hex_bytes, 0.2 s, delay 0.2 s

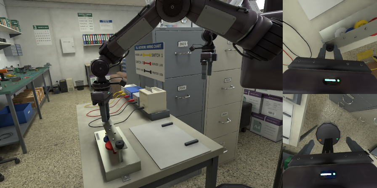R 349 157 861, 0 100 0, 57 0 82, 110. L -164 268 614, 0 100 0, -12 0 -99, 24. Base. Camera 372, -2 27 96, 100 5 0

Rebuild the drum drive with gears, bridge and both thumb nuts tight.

8008008008008008000007FF7FB801800807DBEFFE800800800
